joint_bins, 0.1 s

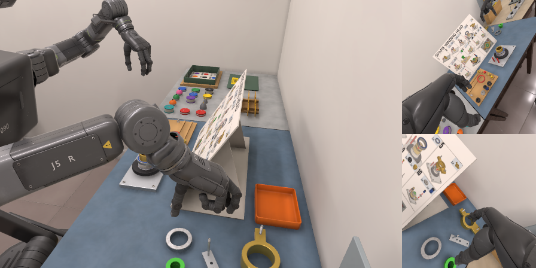R joints 111 52 -92 80 85 -64 19, 638 -310 143, -1 0 -100, 98 18 -1, 91, tips 15 -6 124, 24 100 126, 6 100 126, -10 41 66, -21 39 60. L joints 101 80 -56 119 104 -84 9, 401 303 223, 0 0 -100, -82 57 0, 63, tips 15 -8 124, 24 -85 125, 6 -85 125, -10 -41 66, -22 -40 59. Torso joints 191. Base. Camera 619 -703 533, 2 87 -50, 100 -1 3

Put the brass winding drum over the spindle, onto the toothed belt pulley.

122 116 128 106 125 132 129 242 128 128 128 128 128 128 128 128 128 128 128 128 128 128 128 128 128 128 128 128 128 128 168 128 128 128 128 128 128 128 128 128 128 128 128 128 128 128 128 128 128 128
